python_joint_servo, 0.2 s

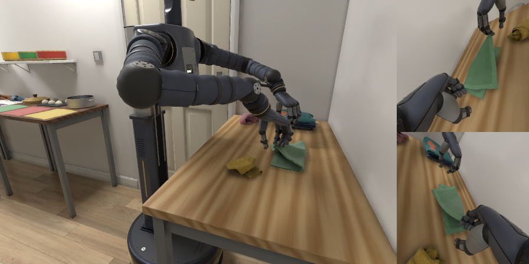R joints 63 60 -81 120 57 -45 21, 478 -152 893, 5 4 -100, 70 71 7, 29, tips 15 25 125, 21 69 125, 4 69 125, -13 70 122, -27 72 109. L joints 68 54 -85 113 58 -44 22, 511 132 890, 5 -5 -100, -71 70 -7, 29, tips 15 -25 124, 21 -69 125, 4 -69 125, -13 -70 121, -28 -71 109. Torso joints 699. Base. Camera 513 -878 1172, -36 87 -32, 93 38 -2
right.servo_j([1.096, 1.048, -1.412, 2.091, 1.001, -0.785, 0.363])
right.gripper.move(0.029)
right.move_thumb(0.015, 0.025, 0.125)
right.move_index(0.021, 0.069, 0.125)
right.move_middle(0.004, 0.069, 0.125)
right.move_ring(-0.013, 0.070, 0.122)
right.move_little(-0.027, 0.072, 0.109)
left.servo_j([1.181, 0.942, -1.486, 1.973, 1.012, -0.766, 0.389])
left.gripper.move(0.029)
left.move_thumb(0.015, -0.025, 0.124)
left.move_index(0.021, -0.069, 0.125)
left.move_middle(0.004, -0.069, 0.125)
left.move_ring(-0.013, -0.070, 0.121)
left.move_little(-0.028, -0.071, 0.109)
torso.move(0.699)
base.move(0.000, 0.000, 0.000)

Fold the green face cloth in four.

right.servo_j([1.098, 1.049, -1.411, 2.092, 1.003, -0.786, 0.362])
right.move_index(0.020, 0.070, 0.126)
right.move_middle(0.005, 0.067, 0.125)
right.move_ring(-0.013, 0.069, 0.122)
left.servo_j([1.141, 0.883, -1.471, 2.016, 0.811, -0.878, 0.662])
left.move_ring(-0.012, -0.070, 0.121)
left.move_little(-0.028, -0.072, 0.109)
